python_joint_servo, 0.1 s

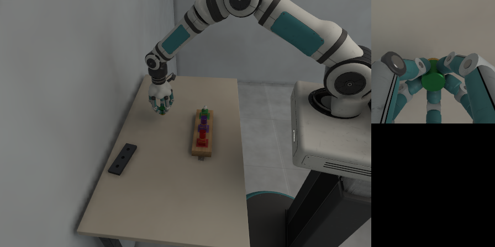R joints 10 56 79 0 44 -117, 680 -107 71, 0 0 -100, -31 95 0, 21, tips 0 -19 147, 19 -5 147, 11 15 146, -10 15 147, -17 -6 147. Torso joints 804. Base. Camera 322 670 771, 22 -69 -68, -96 -29 -2
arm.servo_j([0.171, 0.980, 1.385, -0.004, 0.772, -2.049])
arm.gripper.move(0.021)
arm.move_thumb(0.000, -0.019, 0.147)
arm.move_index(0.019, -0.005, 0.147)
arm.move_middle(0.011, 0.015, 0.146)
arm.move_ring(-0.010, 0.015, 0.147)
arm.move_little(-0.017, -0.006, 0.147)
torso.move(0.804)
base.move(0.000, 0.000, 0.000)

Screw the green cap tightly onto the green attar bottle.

arm.servo_j([0.200, 0.850, 1.575, -0.005, 0.711, -2.190])
arm.gripper.move(0.006)
arm.move_thumb(0.000, -0.007, 0.141)
arm.move_index(0.001, -0.001, 0.137)
arm.move_middle(0.002, 0.003, 0.138)
arm.move_ring(0.001, -0.001, 0.137)
arm.move_little(-0.001, 0.000, 0.137)
